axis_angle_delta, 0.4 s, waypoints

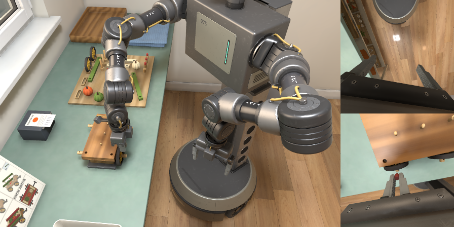R 564 10 872, 0 0 -100, -63 -78 0, 12. L 364 298 941, 0 0 -100, -41 91 0, 110. Base. Camera 788 675 1761, -39 -58 -72, -83 56 0

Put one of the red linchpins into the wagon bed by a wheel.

right position: 0.0 0.0 -0.9; rotation: 0.45 -0.88 0.17 0.2; gripper: 0.0
left position: 0.0 0.0 0.0
base: 0.0 0.0 0.0
